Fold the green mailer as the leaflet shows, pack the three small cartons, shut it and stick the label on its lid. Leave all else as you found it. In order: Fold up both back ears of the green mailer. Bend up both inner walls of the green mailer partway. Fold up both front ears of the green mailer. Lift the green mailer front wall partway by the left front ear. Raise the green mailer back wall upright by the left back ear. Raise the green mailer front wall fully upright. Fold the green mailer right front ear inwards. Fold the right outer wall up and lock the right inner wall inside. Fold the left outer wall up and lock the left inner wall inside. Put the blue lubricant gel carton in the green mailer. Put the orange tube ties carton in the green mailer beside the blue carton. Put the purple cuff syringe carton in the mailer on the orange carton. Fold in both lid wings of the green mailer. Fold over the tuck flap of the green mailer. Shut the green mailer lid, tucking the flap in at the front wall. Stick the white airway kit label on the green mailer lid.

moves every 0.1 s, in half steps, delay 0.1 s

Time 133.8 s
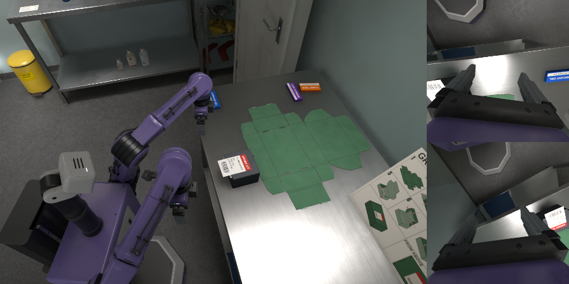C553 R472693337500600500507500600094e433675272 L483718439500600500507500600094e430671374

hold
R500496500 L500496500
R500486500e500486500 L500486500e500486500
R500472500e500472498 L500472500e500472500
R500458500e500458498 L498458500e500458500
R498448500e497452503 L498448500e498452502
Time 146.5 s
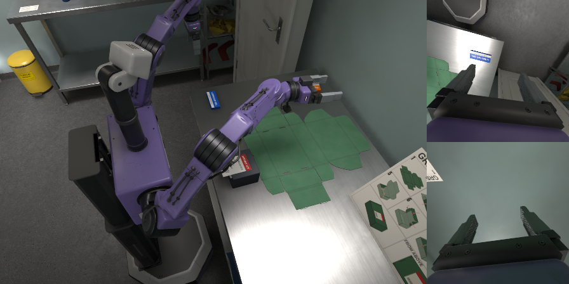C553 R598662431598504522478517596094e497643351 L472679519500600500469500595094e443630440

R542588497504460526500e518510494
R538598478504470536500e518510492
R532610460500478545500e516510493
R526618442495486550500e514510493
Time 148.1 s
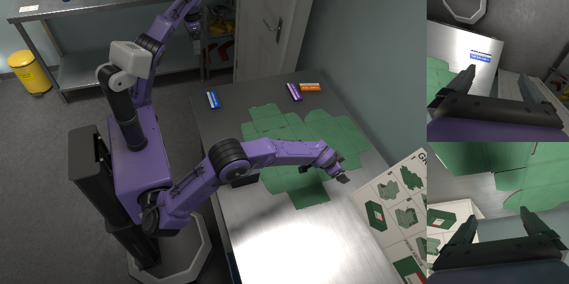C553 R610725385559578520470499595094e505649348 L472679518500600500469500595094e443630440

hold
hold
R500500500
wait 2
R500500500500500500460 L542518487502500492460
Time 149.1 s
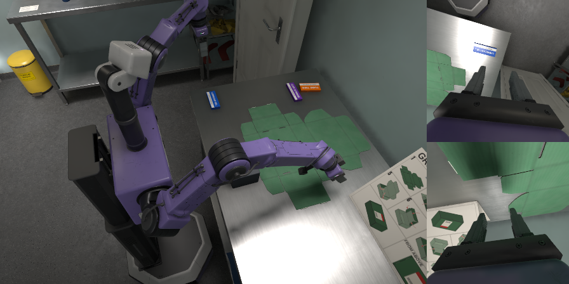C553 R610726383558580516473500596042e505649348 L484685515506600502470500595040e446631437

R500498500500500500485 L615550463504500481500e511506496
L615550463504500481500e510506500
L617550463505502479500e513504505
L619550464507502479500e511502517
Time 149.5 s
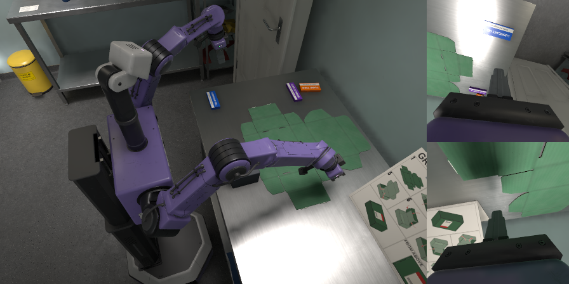C553 R610726383558580516473500596000e505649348 L505694508518598506470500595000e449633436

L619548464507502479500e511504523
L617548463505502479500e517506526
L615548463505502479500e524512528
L617548463505502479500e533516524
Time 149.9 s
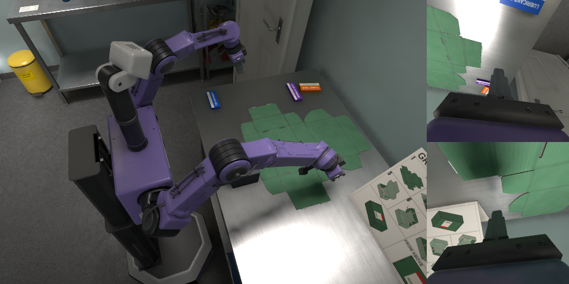C553 R610726383558580516473500596000e505649348 L527703502530595509471500596000e452634439

L617548463507500479500e540522523
L619546464507500479500e547530521
L617546463507502479500e552538516
L617548463504502481500e555542519
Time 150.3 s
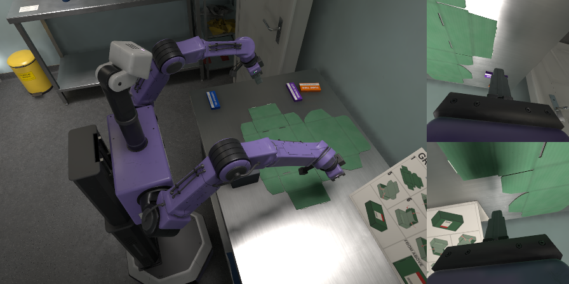C553 R610726383558580516473500596000e505649348 L548712495541590512472500596000e459638443

R500500500 L617548463504502481500e558550513
R500508500 L615554465505500479500e560558508
R500520500 L606562467506502481500e558564507
R500550500 L582582474506500485500e552562516
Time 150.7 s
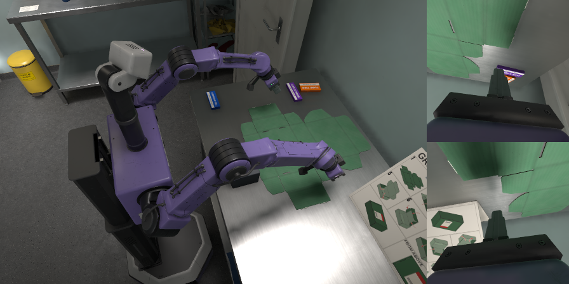C553 R610726383558580516473500596000e505649348 L570721488552584514473500596000e470648446

R498574500 L553596481503500488500e544556516
R498564500 L527574492
L511536498
R498506500
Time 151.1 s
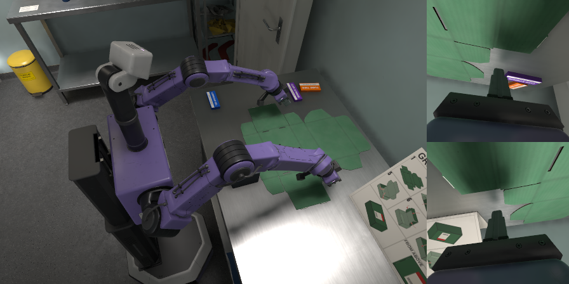C553 R610737383558580516473500596000e508653350 L581737485557580516473500596000e478658448

L496498499
hold
R500504500 L500504500
R500522502 L505524497500502500500
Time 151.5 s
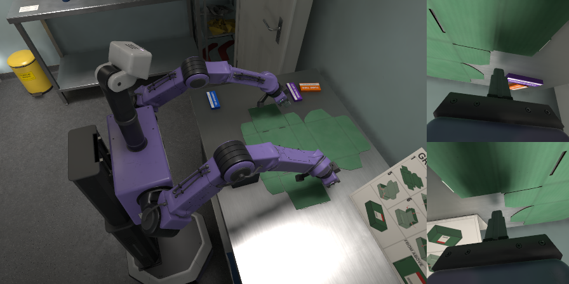C553 R610737383558580516473500596000e508653350 L581737484558580516473500596000e478658448

R497540503500502500500 L506540491
R497542505 L505542489
R498530508 L505530489
R498514510 L503516488
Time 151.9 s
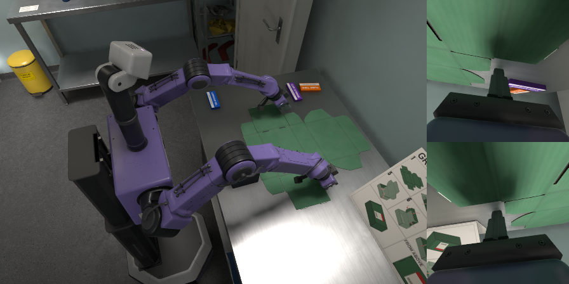C553 R609743383558580515474500597000e510656352 L582743483558580515474500597000e480661449

R495506511 L503506488
R497506514 L503506486
R496506516 L506504485
R496496516 L505494487
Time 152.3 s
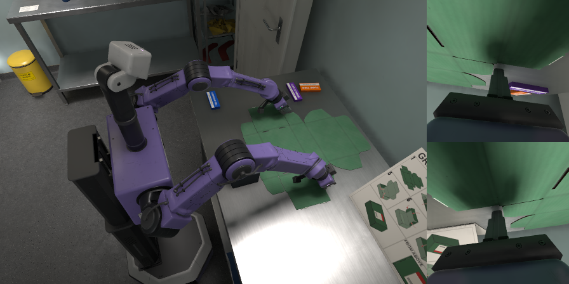C553 R609744384559580515474501597000e509656353 L583744482559579516474500596000e481662448

R499484514 L505484489
R498468518 L505468487
R493456521 L505456479
R489448532 L507448469e488480489
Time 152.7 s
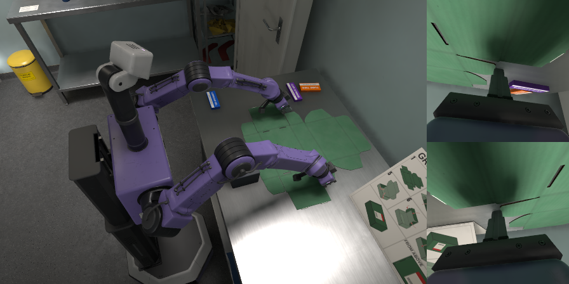C553 R609742385558580514475502597000e508655354 L583742481558580517473499596000e480661446

R488446542504498501500 L511446460e487480493
R486452554506496501500 L516452446494504501500e487482501
R485462564510494502500 L518462439490508500500e488484509
R484478572517488506500 L522478431484512496500e493490523
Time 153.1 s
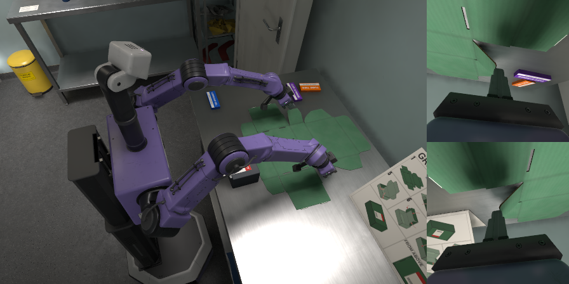C553 R607731391559579515474501597000e504652356 L584731475558580516474500596000e478657444

R483494576523482507500 L523494427479518495500e496496534
R485512576524478510500 L523512427475520494500
R485528573524478510500 L522528429472522496500
R487548567526478510500 L521546435472524496500
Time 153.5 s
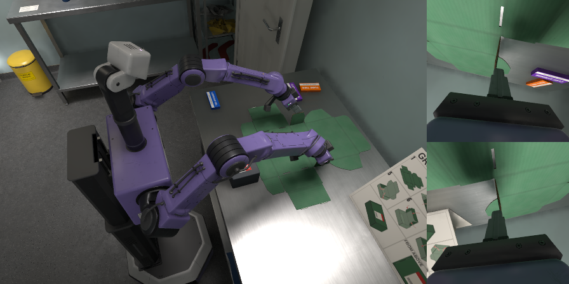C553 R604726403555578530466488593000e506651352 L588726463562578502482511598000e476655449

R489560557526478510500 L519558445470524497500
R495570540523478509500 L515568462474520498500
R501568523519484508500 L511570480480516497500
R501542513512490503500 L507544489
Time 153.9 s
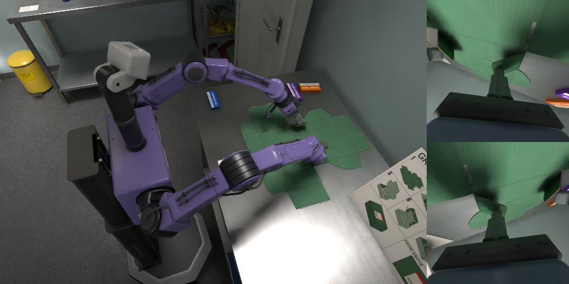C553 R601735414545574549455472585000e514659344 L591735452564574480496529596000e479662459

R497522505506496501500 L499524496
R496510501 L497510497500502500500
R498508500 L498508498
R500508500 L500508500
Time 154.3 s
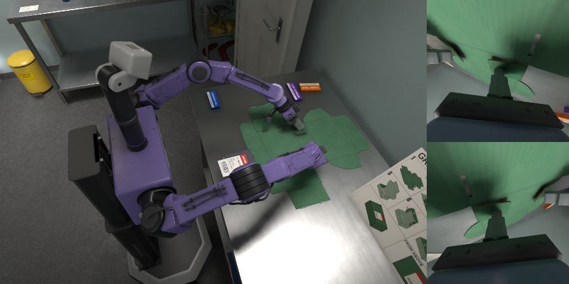C553 R601741416542572555452466581000e518664340 L592741451564572474501534594000e480666464

R500506500 L500508500
R500506500 L500506500
R500504498 L500504502
R501486494496502499500 L498486508504496501500
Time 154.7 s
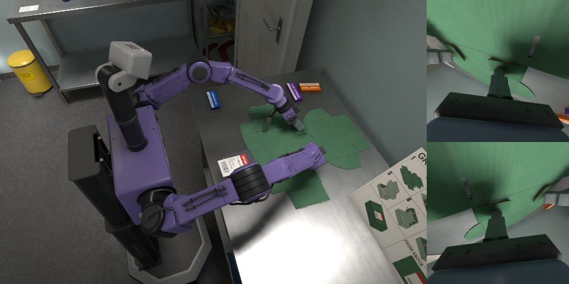C553 R601742416542572555452466581000e519664340 L592741450564572473501534594000e480667464

R504464484490508498500 L496466516509492504500
R508444467481516496500 L490444533519484506500
R510436447471522493500 L483436549527478508500
R517446424467524490500 L475444574533474508500
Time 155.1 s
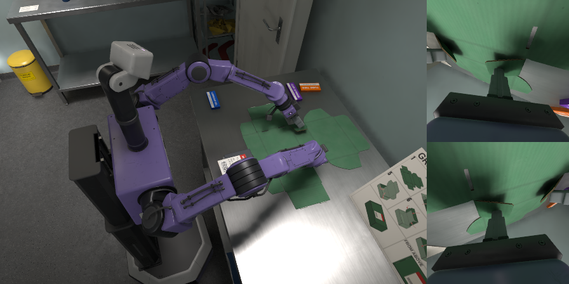C553 R602737413545575549455471585000e515659343 L591737453563575480496529596000e479662460

R519462406467524492500 L469464591533476510500
R502490392473520500500 L450490595523482516500
R481512387479512512500 L426514590512488521500
R463524383483506519500 L407524583505494524500
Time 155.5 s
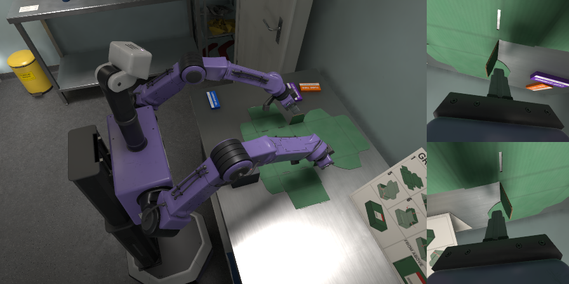C553 R604729398553580527467490594000e506651350 L585729468560580503481510598000e476655451

R455526381485504521500 L401526582503496523500
R455528381487504522500 L402528580500496525500
R455530381487504522500 L404530581500496525500
R457530382487504522500 L404530581500496525500e480484524
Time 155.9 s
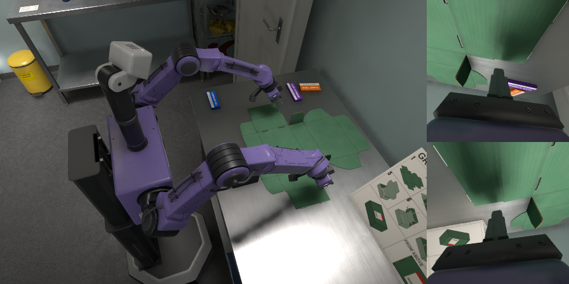C553 R597734376544588517471496596000e504645341 L568734483547588507477505597000e470649457

R458526388487504520500 L409526576502496525500e483488521
R470518423491502514500 L437516549e489494514
R486508464 L470508522e496498507
hold
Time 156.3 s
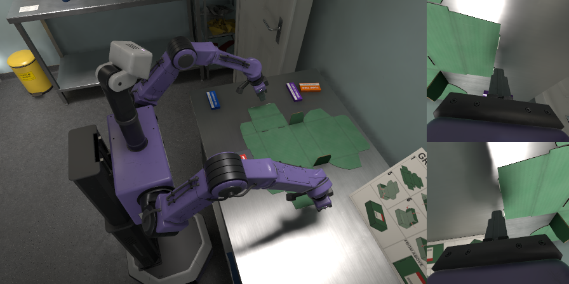C553 R590738356534593510474499597000e502643333 L552738496534594509474500597000e466646461

L502502502500500502500
hold
hold
R496520507 L497518495
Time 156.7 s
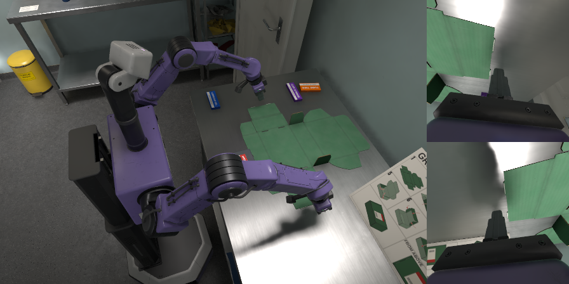C553 R590739355533594509474500597000e502643333 L551739497533594509474500597000e466646461

R495538513 L495538493500498500500
R496544516 L495542493
R499530512 L499530494
R496516509 L502514490
